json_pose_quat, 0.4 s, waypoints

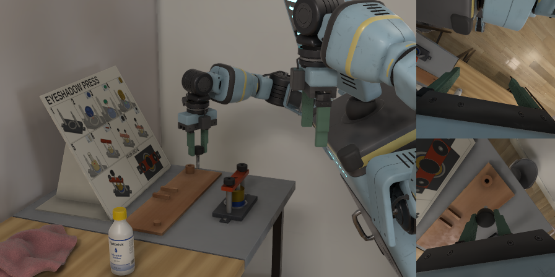R 482 -416 107, 1 -1 -100, -81 -59 0, 36. L 284 231 370, 0 0 -100, 0 100 0, 110. Base. Camera 519 1249 693, -4 -95 -31, -100 4 -1
{"right": {"position": [0.482, -0.416, 0.107], "rotation": [0.001, 0.890, -0.455, 0.004], "gripper": 0.036}, "left": {"position": [0.284, 0.231, 0.370], "rotation": [0.000, -0.001, 1.000, 0.000], "gripper": 0.110}, "base": [0.000, 0.000, 0.000]}

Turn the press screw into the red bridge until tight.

{"right": {"position": [0.442, -0.338, 0.141], "rotation": [0.000, 0.996, -0.094, -0.001], "gripper": 0.030}}
